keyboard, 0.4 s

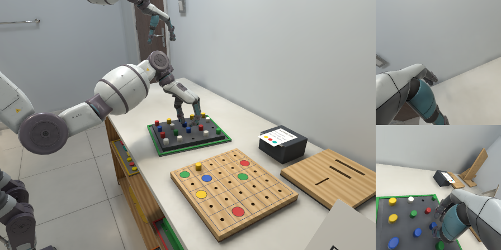R -13 433 861, 0 100 0, 89 0 -45, 22, tips 21 37 153, 33 79 155, 9 79 154. L -139 171 1278, 0 100 0, -77 0 -64, 119, tips 22 14 152, 30 -130 154, 6 -130 154. Camera 512, -1 47 88, 100 3 0

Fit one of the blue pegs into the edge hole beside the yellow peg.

R> f3 w1 x1
